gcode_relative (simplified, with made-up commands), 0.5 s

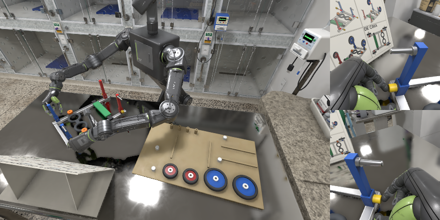R 656 -142 38, 3 69 -72, 100 -5 0, 12, tips 15 27 124, 15 65 125, 6 44 74, -10 40 66, -21 39 60. L 657 118 35, 2 -72 -69, -100 -4 1, 12, tips 15 -27 124, 15 -65 125, 7 -43 74, -10 -40 66, -21 -39 59. Base. Camera 698 782 725, -51 -51 -69, -71 70 1

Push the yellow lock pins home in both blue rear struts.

T1 G91 G1 X-1.7 Y2.5 Z-0.2 A0.0 B0.0 C0.0 S12.7
T1 M100 (index) 1.0 0.6 0.1
T2 G91 G1 X0.1 Y-2.3 Z0.2 A0.3 B0.0 C0.0 S12.6
T2 M100 (index) -0.5 -1.6 -0.4
